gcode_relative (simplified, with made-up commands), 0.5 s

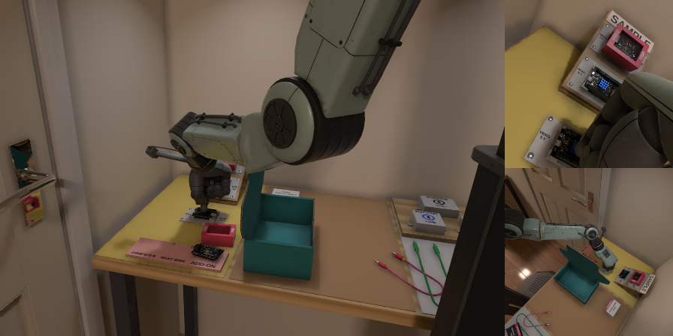R 317 -513 34, 2 -2 -100, -32 -95 2, 0, tips 27 51 97, 24 51 147, 8 53 90, -14 48 80. Base. Camera 241 318 472, -4 -93 -37, -100 3 4

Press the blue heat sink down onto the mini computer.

G91 G1 X4.0 Y-3.4 Z25.1
M100 (index) -0.5 6.2 2.0
M100 (base) 0.1 0.0 0.0
